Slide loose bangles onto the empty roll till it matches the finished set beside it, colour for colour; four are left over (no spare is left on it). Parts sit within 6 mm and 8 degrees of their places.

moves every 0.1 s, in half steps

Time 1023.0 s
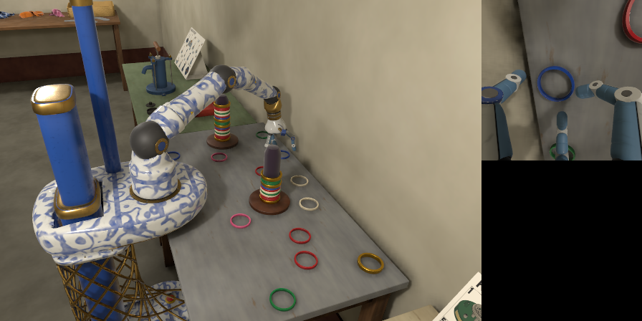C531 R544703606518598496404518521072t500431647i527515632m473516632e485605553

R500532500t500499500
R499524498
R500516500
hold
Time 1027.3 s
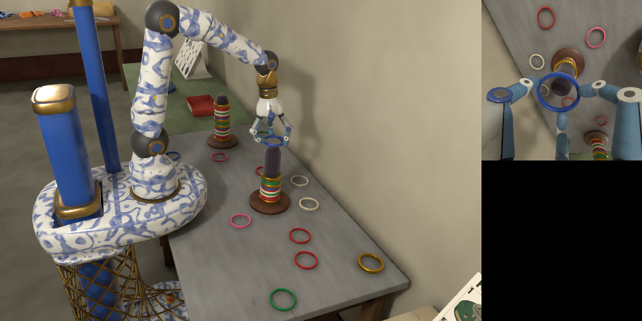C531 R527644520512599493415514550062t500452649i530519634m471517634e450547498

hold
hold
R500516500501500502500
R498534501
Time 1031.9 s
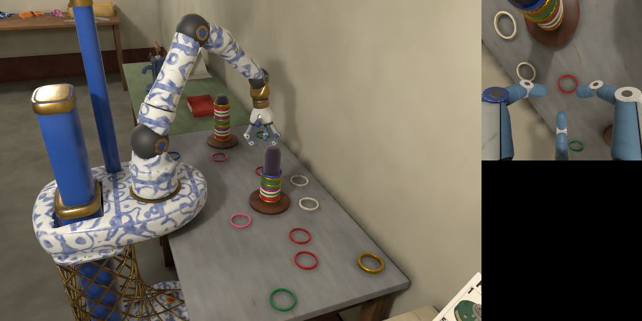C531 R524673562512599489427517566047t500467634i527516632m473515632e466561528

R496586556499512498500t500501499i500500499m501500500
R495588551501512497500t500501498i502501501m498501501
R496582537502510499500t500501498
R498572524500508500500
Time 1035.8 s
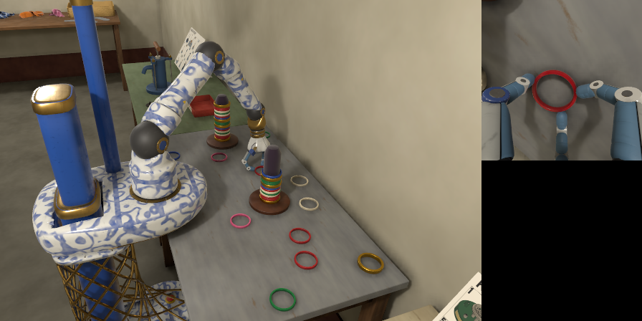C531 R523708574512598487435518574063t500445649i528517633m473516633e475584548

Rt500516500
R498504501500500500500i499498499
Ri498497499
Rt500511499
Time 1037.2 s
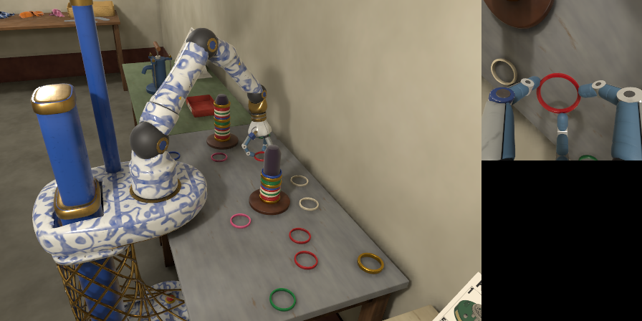C531 R523687571511599487438517577062t500454649i530519634m470519633e471572541

R502398468501508502500
R504400463501508502500i495497498
R504404456501508502500
R505408449499506503500
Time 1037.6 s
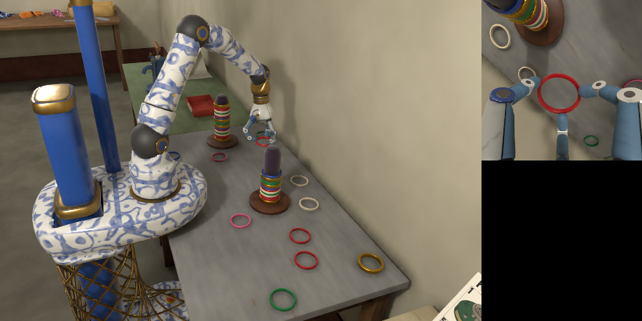C531 R524666563510599488442516580062t500454649i529519634m470519633e465561529

R506414439499506503500
R506420431501508502500
R507430422500508500500
R508440414498508501500
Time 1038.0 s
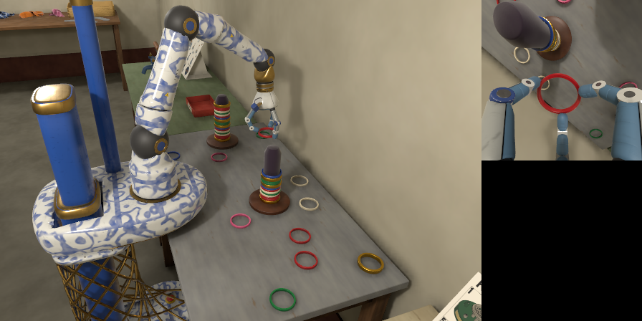C531 R525650547509599488447515583062t500454649i529519634m470519633e459553516

R508456407499506503500
R508468403501506502500
R508482407500506500500
R506492420498506501500
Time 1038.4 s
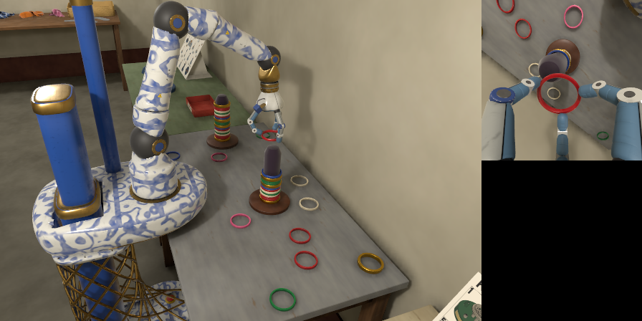C531 R527644528507599489450514586061t500454649i529519634m470519633e455548505

R505500441498504501500
R504502463
R502502483
hold
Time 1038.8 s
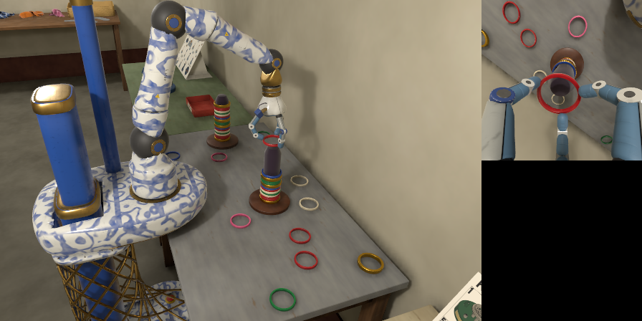C531 R527644521507599488451514586061t500454649i529519634m470519633e454548502

hold
hold
hold
R502516499
R502532496501500502500
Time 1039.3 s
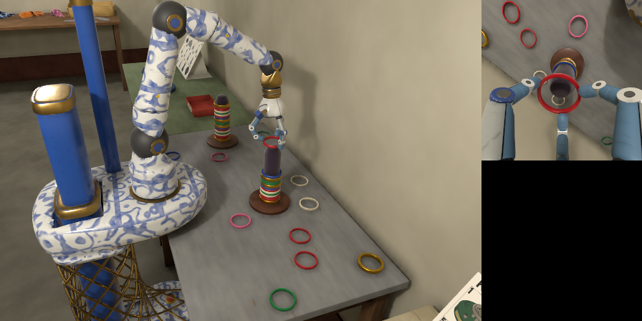C531 R527647521507599488451514586061t500454649i529519634m470519633e454548503

R501542497
R502542499
R500544500e518510522
R500548500e519512524
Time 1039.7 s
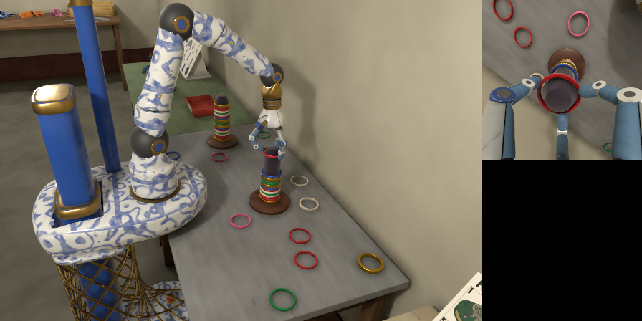C531 R527656521506599488451513586061t500454649i529519634m470519633e458550506

R500554500
R500558500500500500500
R500548500
R500532500
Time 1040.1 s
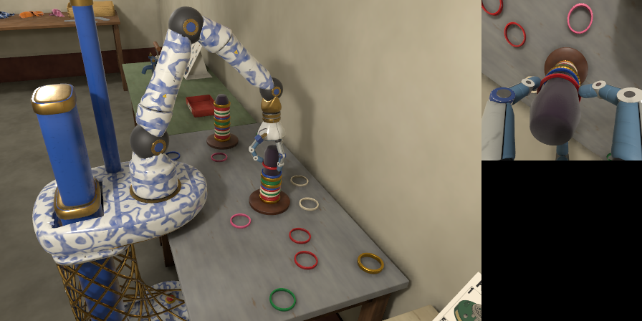C531 R528667521506599488451513586061t500454649i529519634m470519633e463552510

R499516498
hold
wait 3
R500498500t500507499i496497498m504497498
R500496500t500502500i499499500m501499500
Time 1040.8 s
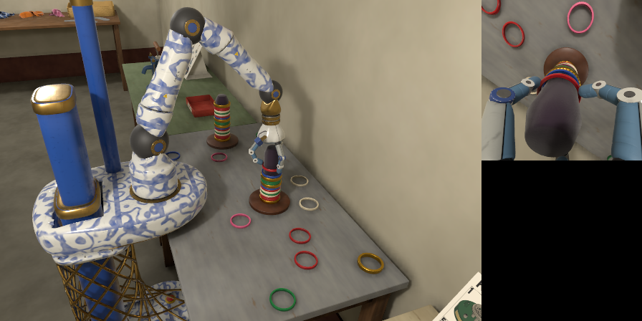C531 R528668521506599488451513586062t500454649i529519634m470519633e464553511

R500494500t500499500i500500501m500500501
R500490500t500499500i501501502m499501502
R500476500t500498501i502501503m498501503
R500462500t500495501i504502505m496502505
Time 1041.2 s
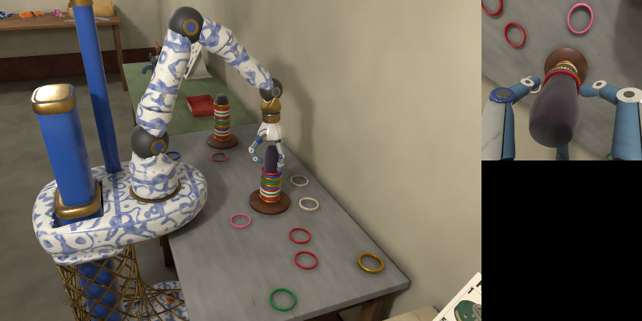C531 R528665521506599488451513586065t500453650i531520636m469520635e463552510

R498440501t500490499i507503510m493503510
R500422500t500489497i511504509m490504509
R499414498t500491497i510504506m490504506
R499418498
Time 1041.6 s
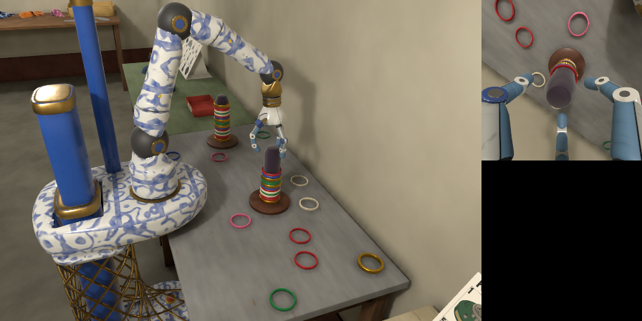C531 R528650521506599488451513586088t500441648i542525646m458525645e456549505

R500438500t500499499
R500460500t500502499
R500480500t500503500i501500500
Rt500503500
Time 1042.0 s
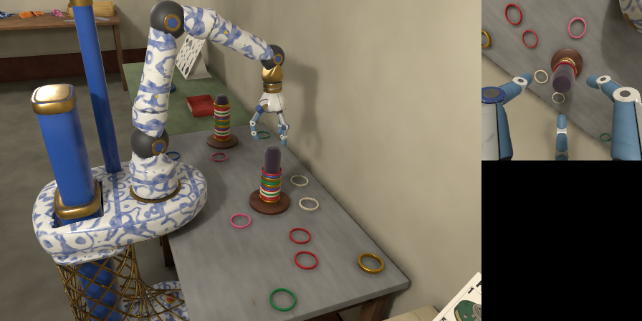C531 R527641521506599488451513586092t500441647i544526647m455526646e453548502

Rt500504500
Rt500504500
R504500502i498498500m503498501
R519504521t500507500i493496499m508496499
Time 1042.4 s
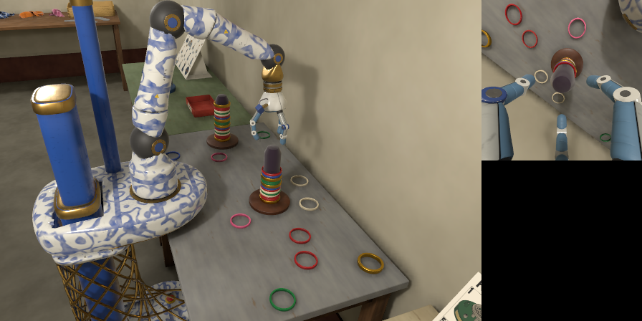C531 R528641521506599488451513586089t500446647i545526647m455526646e453548502

R537512543500502500500t500512498i490494495m511494495
R550530561498504501500t500512496i490494492m510494491
R558548571499504498500t500511493i489494488m510494488
R558564571499504498500t500510490i496498494m504498494
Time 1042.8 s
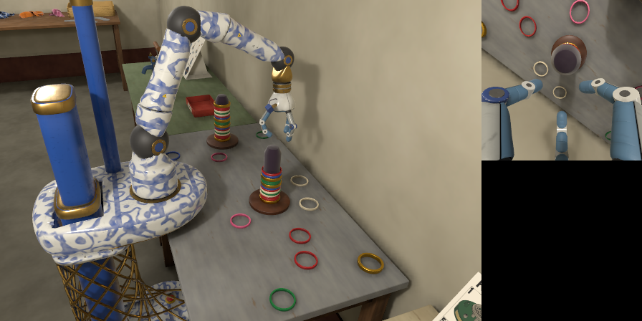C531 R537646532505599487453514587058t500460642i531518638m469518638e464553512

R555576565499504498500t500505493i496498494m503498495
R549584560500504496500t500502496e555558563
R543590554500504496500t500501499e551560558
R539594551500504496500t500502498e550564554
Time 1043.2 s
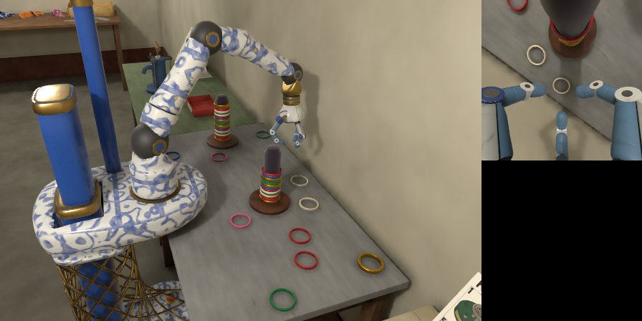C531 R547661544506599485456516588049t500466635i527516633m472516633e477566525

R539598547501504497500t500503499i499499499m502499499
R536600542499504498500t500503501i495497498m506497498
R531600537499506498500t500500499i501500500m499500500
R525596531500504496500t500500498i502501501m498501501
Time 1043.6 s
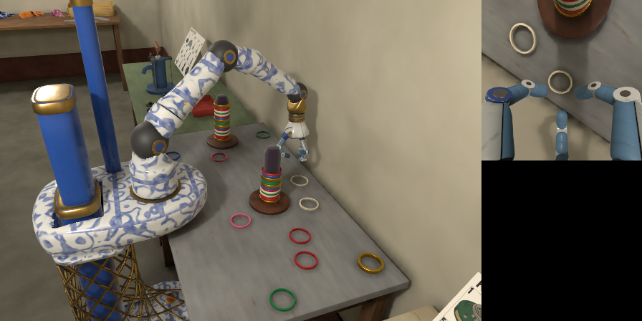C531 R555684554506598483459517590043t500469635i525514631m475514632e488582535

R521586525500504496500
R515562517
R508540509
R502520503
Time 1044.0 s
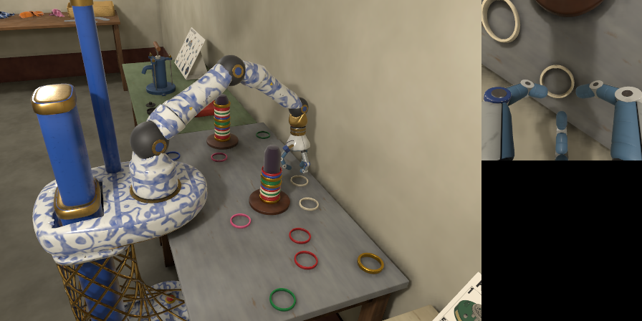C531 R558698558507598483461519590047t500468633i528516632m473516633e492592539

hold
hold
hold
Rt500476509
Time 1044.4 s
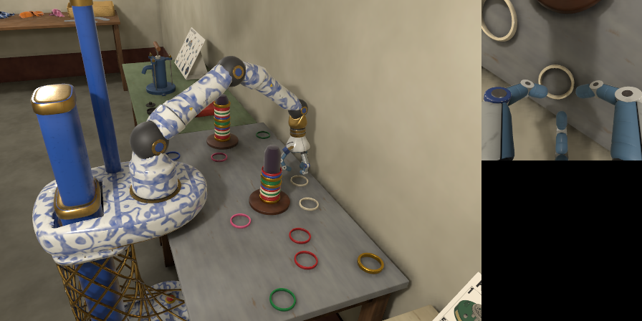C531 R558699558507598483461518590048t500467633i528516632m472516633e492593539

hold
Rt500479507
Rt500489503
Rt500494503
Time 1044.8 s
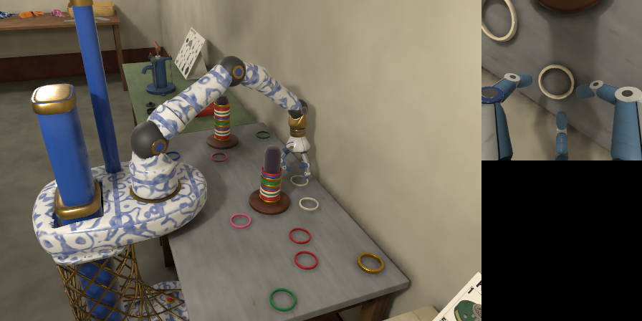C531 R558699558507598483461518590066t500441643i528516632m472516633e492593539

Rt500495502
Rt500494502
Rt500492502
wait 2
R499516498
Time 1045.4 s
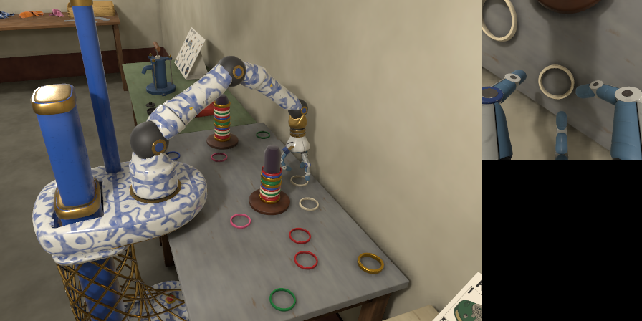C531 R558699558507598483461518590072t500431647i528516632m472516633e492593539

R501532497
R502536499
R502532499t500499500
R500524500
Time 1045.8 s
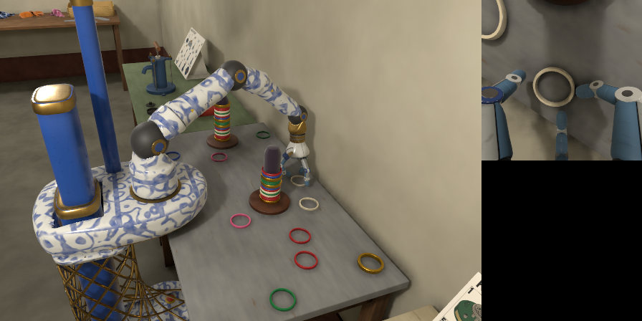C531 R558706558507598483461518590073t500430647i528516632m472516633e494597540

R500516500
hold
hold
hold
hold
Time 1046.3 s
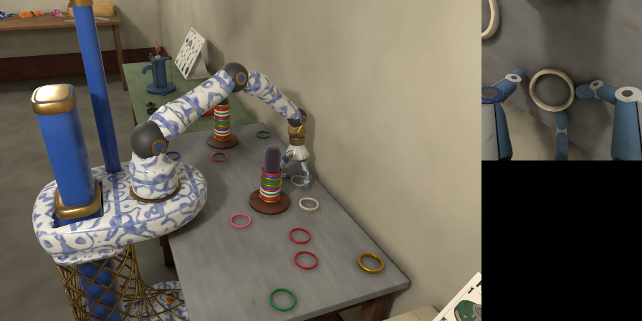C531 R558708558507598483461518590073t500430647i528516632m472516633e495598540

R500500500t500510501
Rt500517502
Rt500517502
Rt500516500
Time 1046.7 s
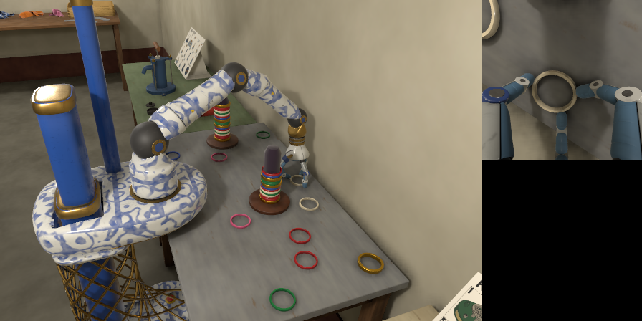C531 R559708558507598483461519590063t500444649i528516632m472516633e495598540

Rt500516500
Rt500516500
Ri499499500
Rt500512499i498498499m501498499
Rm502498499
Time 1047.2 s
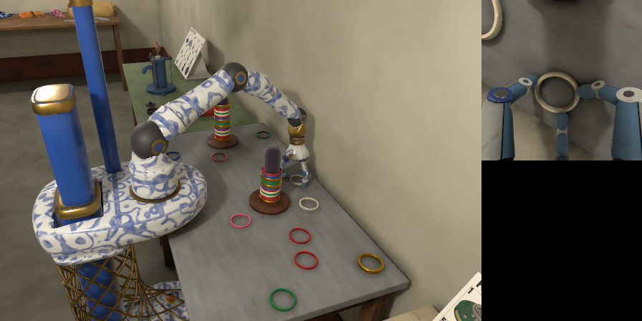C531 R559708557508598482461519590062t500450649i529518633m471517633e494598540

hold
Ri497497499
hold
R498500501
R497482499
R496456498503502501500e488470495
R492424491
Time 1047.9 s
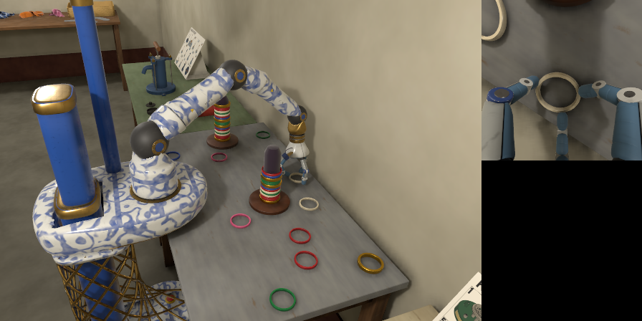C531 R558704557507598483461518590062t500452649i530519634m471518633e493595540

R486404485501502502500
R482394478501504502500t500508499i495495498
R479392473501504502500
R475392469501504502500m503499499
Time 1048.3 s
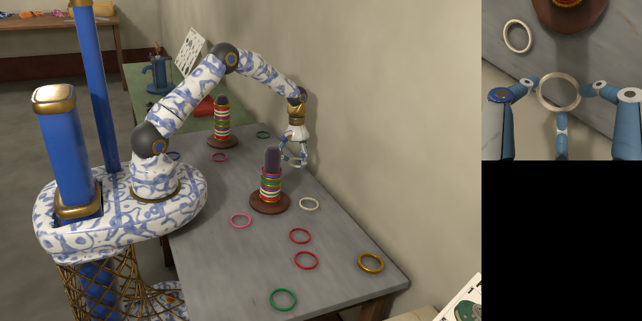C531 R555682553507599485463517592062t500453649i530519634m471517633e486579534

R472394463501504502500
R467398459501504502500
R465402456499504503500e448440463
R459406450499504503500
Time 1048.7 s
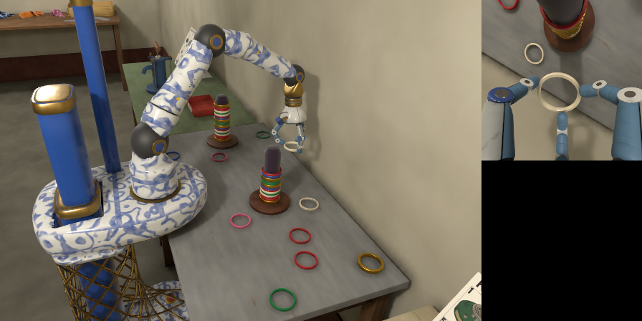C531 R548661545506599486466515593062t500453649i530519634m471518633e476565525

R453412444499504503500
R448422435501504502500
R442438429501504502500
R440464429499504503500
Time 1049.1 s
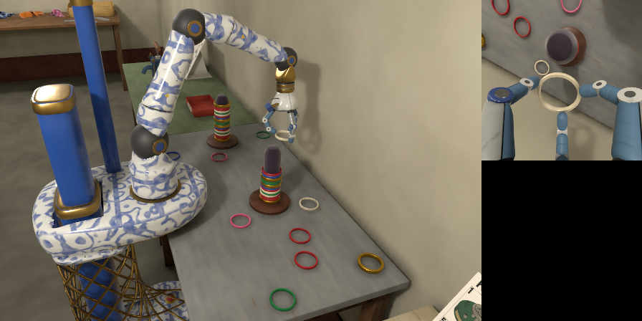C531 R537645532505599487469514594062t500453649i530519634m471518633e463553513

R443486431499504503500
R458502448
R475508469
R489506485
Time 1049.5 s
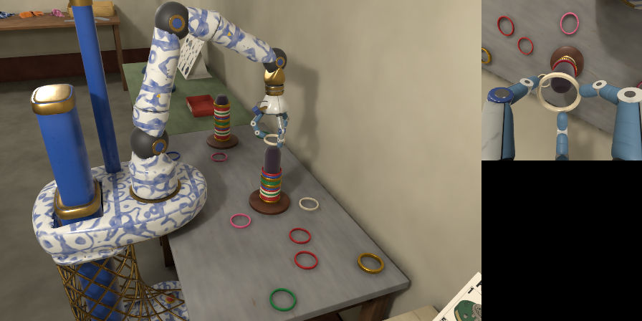C531 R528644522504599487470513594062t500453649i530519634m471518633e455549505

R497502495
hold
hold
hold
R500516500
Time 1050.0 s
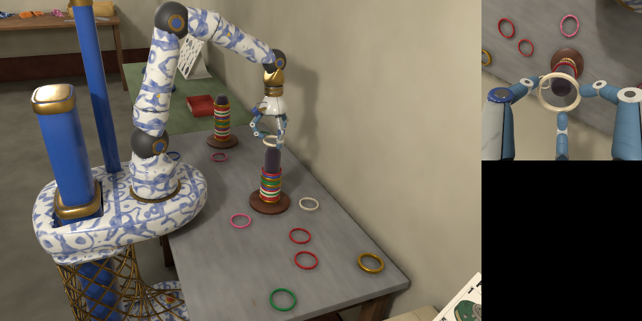C531 R528644521504599487470514594062t500453649i530519634m471518633e455549505

R500534500501500497500
R500542500502500496500
R500542500
R500544500
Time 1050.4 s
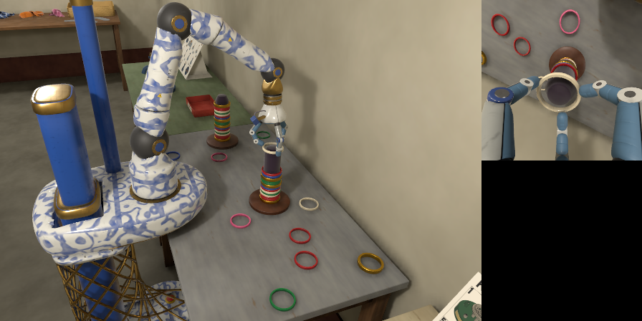C531 R528652521505599488470513595062t500453649i530519634m471518633e457549506

R500548500
R500554500
R500558500
R500548500
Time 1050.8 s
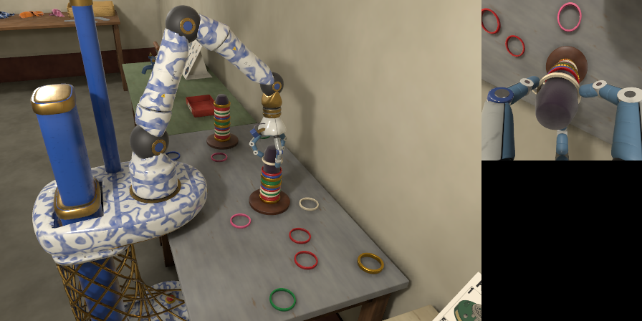C531 R528664521505599488470513595062t500453649i530520634m471518633e462552510

R500532500
hold
R500504500
hold
hold
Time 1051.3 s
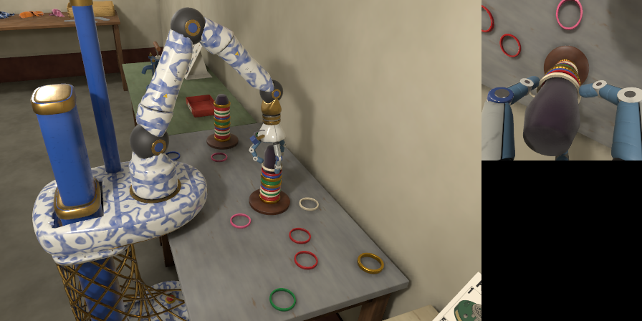C531 R528668521506599488470513595062t500453649i530520634m471518633e464553512

R500498500t500506499i496496498m502499499
R500496500t500502500i499499500m501500500
R500494500t500499500i500500501m500500501
R500490500t500498500i501501502m499501502
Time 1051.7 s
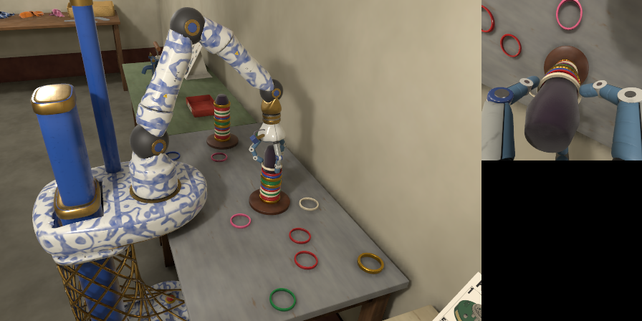C531 R528667521505599488470513595063t500452649i531520635m471518634e464553511

R500476500i502501503m498501503
R499462498t500494500i504502506m495502506
R499440498t500490499i508503510m492504511
R500420500t500490499i511505509m488506510
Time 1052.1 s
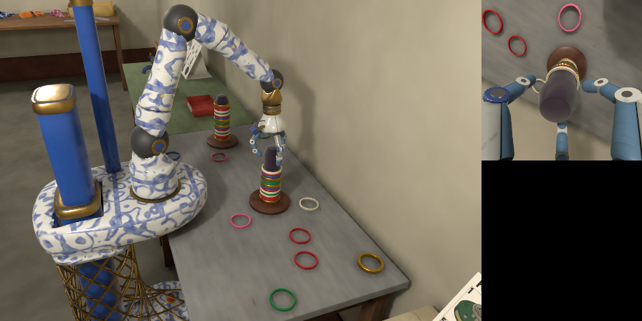C531 R528657521506599488470513595080t500444648i538523643m463522643e460551508

R498414501t500493498i509504505m489505506
R500420500t500497499m494503502
R500438500t500500499i502500500
R500458500t500502499
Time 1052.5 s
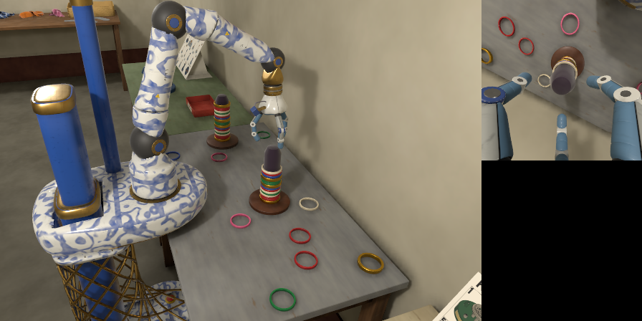C531 R528642521506599488470513595093t500440647i545526646m456526647e454548503

R500480500t500503499
R500494500t500504500
Rt500504500
Rt500504500
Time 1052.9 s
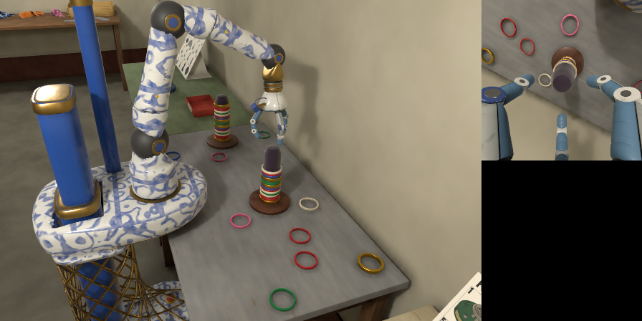C531 R528640521506599488470513595090t500445646i545526646m456526647e453548502

R500500496t500503500i497498500m502499500
R501500474t500507500i493496499m507496499
R501500446t500512498i489494495m510494495
R501506418t500512496i489494492m510494492
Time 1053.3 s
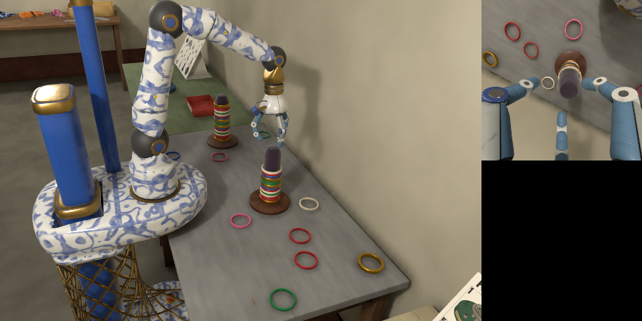C531 R528641514506599488470513595069t500455645i536521643m464521644e452547501

R499516403t500511492i490494488m510494488
R500526398497502499500t500510489i496498494m504498494
R500532398t500505494i497498495m504498494
R501540400497500499500m502499497
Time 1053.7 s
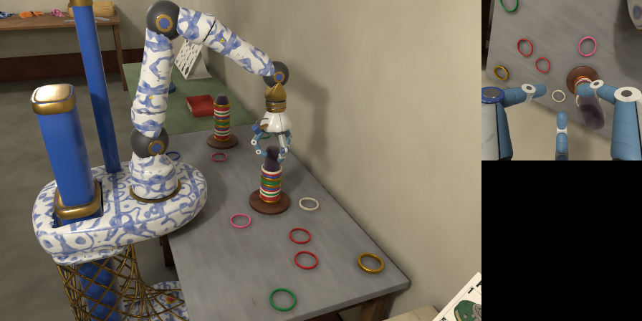C531 R528647492505599488471514595050t500466635i528516634m472517634e452547496

R500544401t500500499
R501548402497500499500t500502498e527508503
R500550405t500503498m501499499
R501552407497500499500t500502501i496498498m504497498
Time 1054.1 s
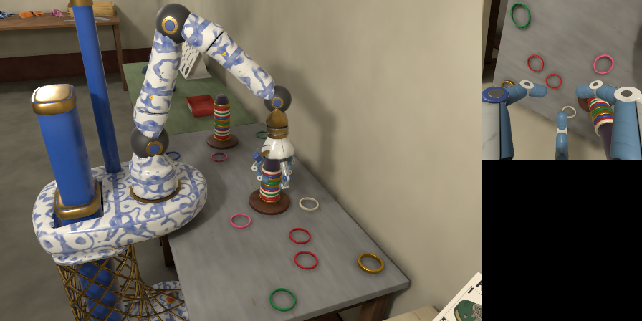C531 R528657472505599487470514594047t500468634i527516633m473516632e458548496

R500554405497500499500t500499501i501500500m499500500
R501556407496500500500t500500498i501501500
R500558409
R501560411496500498500
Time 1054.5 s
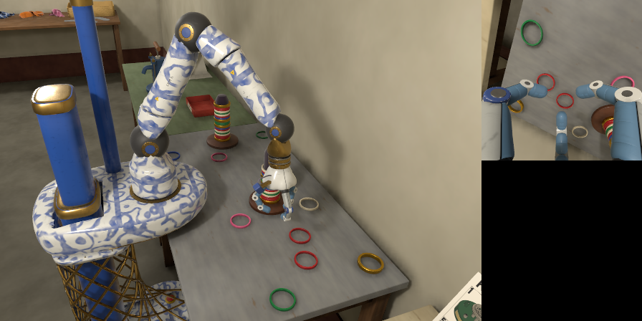C531 R528669452505599485470515594048t500468632i527516632m472516632e470553493

R501562411
R500562412
R501564414497500499500
R502568416
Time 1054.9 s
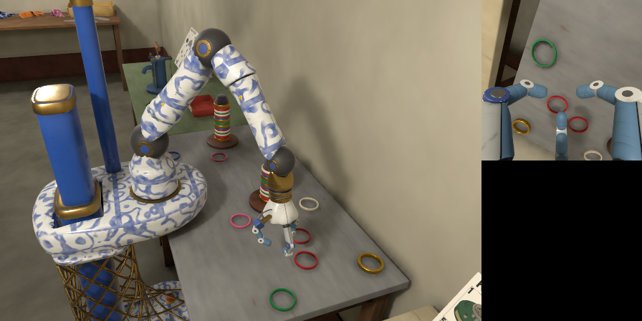C531 R528683433505599484470517594048t500468632i527516632m472516632e482560483

R502570420497500499500
R500566428
R501558442
R501544462
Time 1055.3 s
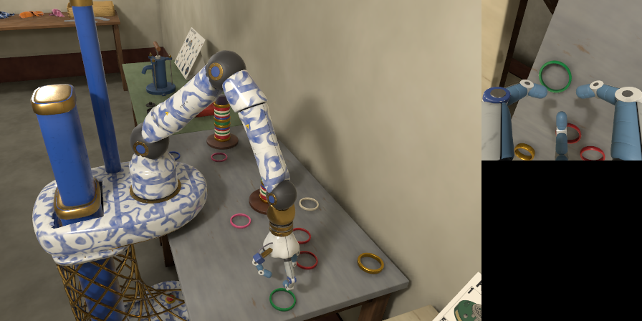C531 R528696419505599484470517594048t500468632i527516632m472516632e491570469

R501530481
R500514493
hold
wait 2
R500500500
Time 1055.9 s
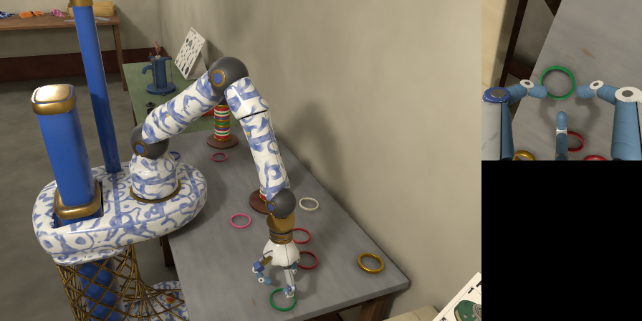C531 R528699418505598483470518594048t500468632i527516632m472516632e492573466

Rt500490506
Rt500477509
Rt500477509
Rt500483505
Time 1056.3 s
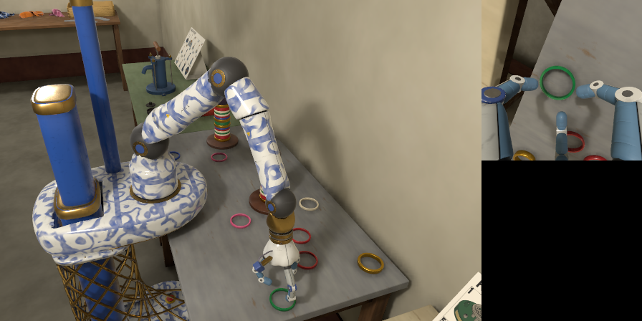C531 R528699418505598483470518594061t500448641i527516632m472516632e492573466

Rt500491503
Rt500494502
Rt500495502
Rt500493502
Rt500493502
Rt500496501
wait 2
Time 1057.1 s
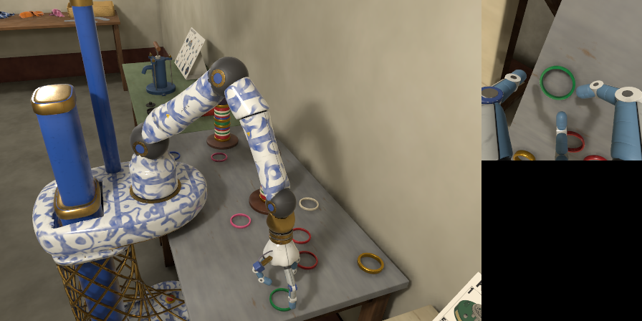C531 R528699418505598483470518594072t500431647i527516632m472516632e492573466

R498516501e502506487
R499532503t500499500e506514478
R498536501e509518481
R501532502t500499500e511518487
